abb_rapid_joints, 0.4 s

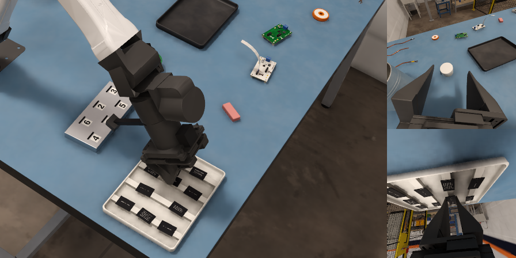R joints -5 25 100 21 86 -6, 526 -334 27, 56 2 -83, -4 100 0, 19. L joints -59 -37 164 29 29 97, 280 335 107, 85 -29 -45, -44 -85 -29, 75. Camera 743 -930 919, -20 61 -76, 87 47 15
T_ROB_R: MoveAbsJ [-5.1,25.0,99.7,21.4,86.0,-5.9], vmax, fine, tool0;
T_ROB_R: g_MoveTo 19.2;
T_ROB_L: MoveAbsJ [-58.8,-36.8,164.5,29.3,29.0,97.3], vmax, fine, tool0;
T_ROB_L: g_MoveTo 75.0;

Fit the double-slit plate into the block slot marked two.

T_ROB_R: MoveAbsJ [-3.9,26.7,85.6,45.1,86.7,-5.9], vmax, fine, tool0;
T_ROB_R: g_MoveTo 18.8;
